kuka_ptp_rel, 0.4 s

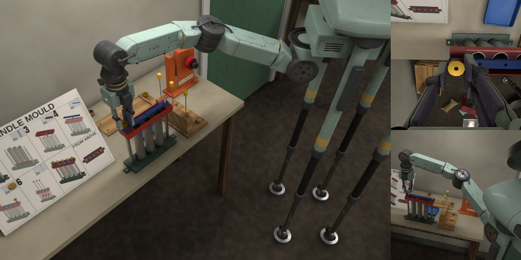R joints -1 110 -95 50 -71 99 89, 810 298 235, 0 1 -100, -61 -79 -1, 24. Torso joints 609. Base. Camera 525 1042 1003, 5 -69 -73, -100 -8 1

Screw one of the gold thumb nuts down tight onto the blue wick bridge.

PTP_REL {A1 -0.47, A2 1.38, A3 -3.29, A4 -0.50, A5 3.12, A6 -0.91, A7 46.85}
GRIP(17.3)
